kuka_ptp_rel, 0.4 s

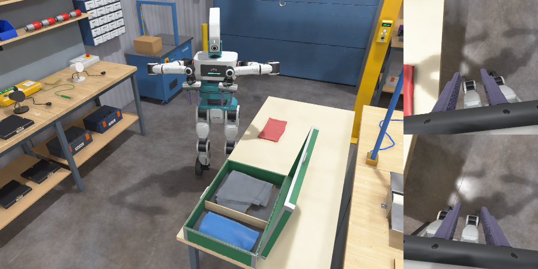R joints 104 40 -88 122 -78 89 83, 366 -113 252, 7 7 -99, 0 -100 -7, 45. L joints 113 42 -98 123 -74 83 80, 367 124 253, 7 -8 -99, 1 -100 8, 45. Torso joints 396. Base. Camera 2253 372 1319, -80 -19 -57, -20 98 -4

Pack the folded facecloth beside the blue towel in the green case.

R: PTP_REL {A1 0.05, A2 -0.13, A3 0.01, A4 0.03, A5 0.02, A6 0.03, A7 0.15}
L: PTP_REL {A1 0.06, A2 0.31, A3 0.04, A4 0.20, A5 0.04, A6 0.05, A7 -0.09}
SET_base({forward 25.1, left 2.4, turn_left 12.47})
